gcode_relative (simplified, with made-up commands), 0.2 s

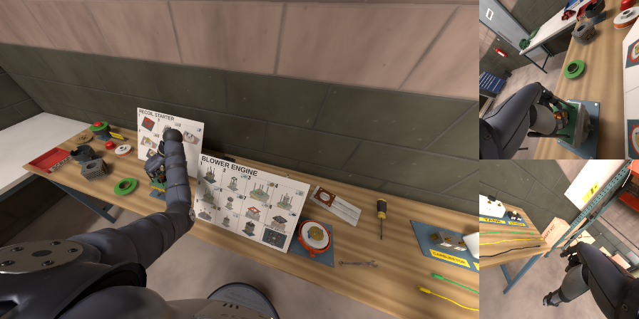R 69 -768 1056, 17 -29 -94, 47 -81 34, 62, tips 15 -6 124, 15 99 125, 6 44 74, -10 40 66, -22 40 59. L 473 504 968, -4 1 -100, 59 -81 -3, 9, tips 15 -30 124, 15 -65 125, 6 -43 74, -10 -40 66, -21 -39 59. Base. Camera 128 22 1555, 66 19 -72, 27 -96 0

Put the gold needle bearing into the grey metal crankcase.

T1 G91 G1 X0.0 Y0.0 Z0.0 A0.0 B0.0 C0.0 S61.7
T2 G91 G1 X-0.6 Y-0.9 Z-1.4 A0.7 B1.9 C0.6 S8.8
